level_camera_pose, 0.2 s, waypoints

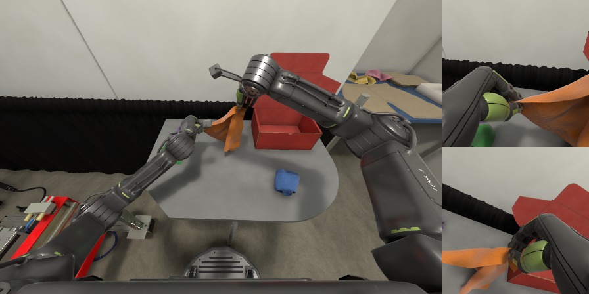R 68 304 475, -12 97 21, 21 -18 96, 0, tips 16 46 122, 21 58 125, 4 55 124, -12 54 122, -28 55 109. L -77 418 483, 42 72 55, 48 34 -81, 0, tips 16 -45 124, 23 -52 126, 3 -44 124, -13 -46 122, -28 -49 110. Base. Head 0 48. Camera 1360, 0 74 67, 100 0 0
R517576369488597521521482596000t500500500i500500500m500500500r500500500l500500500 L481604371542572555548534419000t500500500i500500500m500500500r500500500l500500500 B500500500 E500500

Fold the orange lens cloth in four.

R518577366489597521512480597000t502513494i499489496m500496498 L480601368540577550538536415000t502475488i496518493m501504497
